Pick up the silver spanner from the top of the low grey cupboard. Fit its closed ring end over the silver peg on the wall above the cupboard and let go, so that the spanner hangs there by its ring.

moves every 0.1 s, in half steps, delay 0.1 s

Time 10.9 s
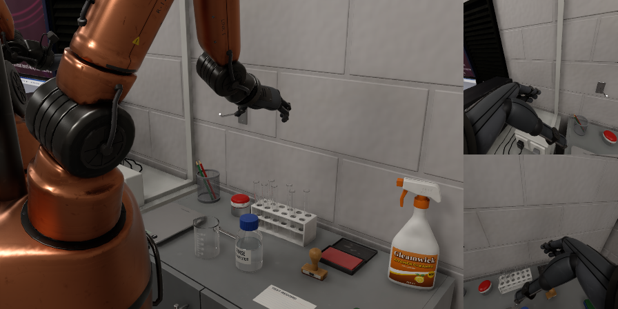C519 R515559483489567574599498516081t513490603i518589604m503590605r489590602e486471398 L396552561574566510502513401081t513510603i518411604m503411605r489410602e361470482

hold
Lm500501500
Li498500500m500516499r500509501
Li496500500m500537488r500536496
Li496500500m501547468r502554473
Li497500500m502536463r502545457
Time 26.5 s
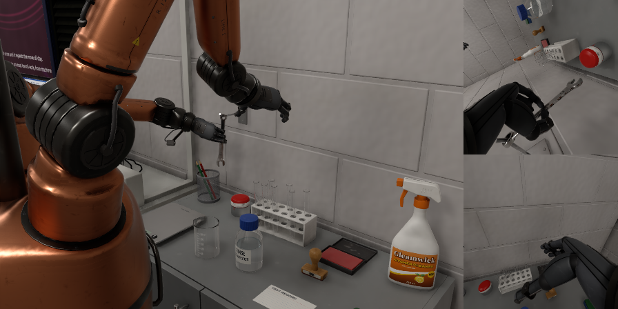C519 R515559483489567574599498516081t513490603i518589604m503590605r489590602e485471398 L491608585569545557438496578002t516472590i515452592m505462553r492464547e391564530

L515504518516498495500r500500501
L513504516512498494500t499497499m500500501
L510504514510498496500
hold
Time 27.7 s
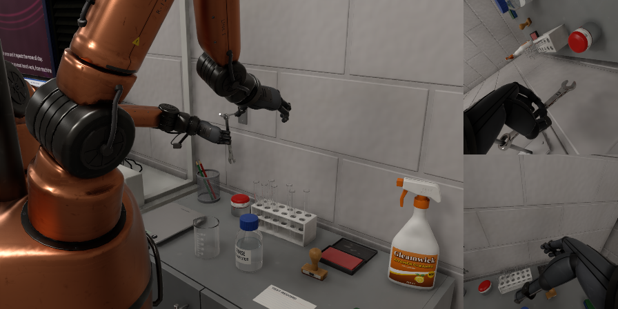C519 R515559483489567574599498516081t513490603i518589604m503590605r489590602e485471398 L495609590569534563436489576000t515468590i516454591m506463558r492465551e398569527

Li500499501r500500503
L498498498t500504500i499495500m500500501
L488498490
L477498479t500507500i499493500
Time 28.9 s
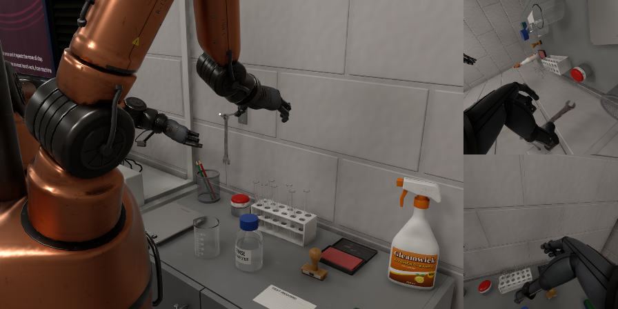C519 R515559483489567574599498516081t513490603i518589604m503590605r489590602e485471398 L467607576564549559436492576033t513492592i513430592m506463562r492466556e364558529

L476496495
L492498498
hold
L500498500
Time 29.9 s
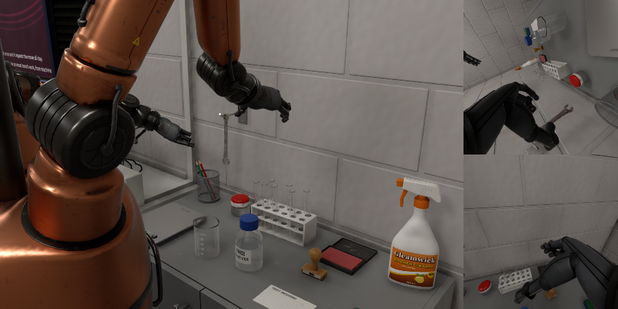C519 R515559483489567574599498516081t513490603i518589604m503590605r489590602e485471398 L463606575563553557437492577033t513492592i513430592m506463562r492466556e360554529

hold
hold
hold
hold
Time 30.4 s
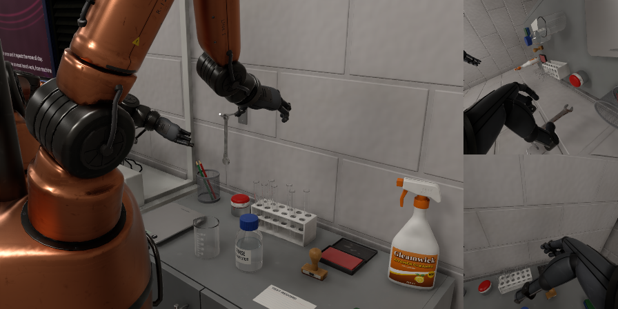C519 R515559483489567574599498516081t513490603i518589604m503590605r489590602e485471398 L463606575563553557437492577033t513492592i513430592m506463562r492466556e360553529

done
